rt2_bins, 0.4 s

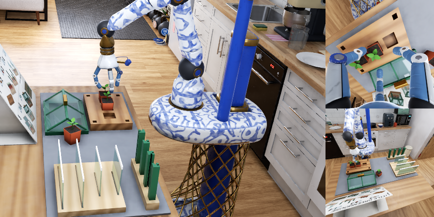R 405 -42 1029, -11 8 -99, 84 54 -5, 70, tips 0 -43 147, 37 21 147, -38 22 147. Base. Camera 702 1709 1873, -27 -85 -46, -96 24 12

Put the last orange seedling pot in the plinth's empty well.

0 128 128 128 128 128 128 129 128 128 128 128 128 128 128 128 128 127 182 128
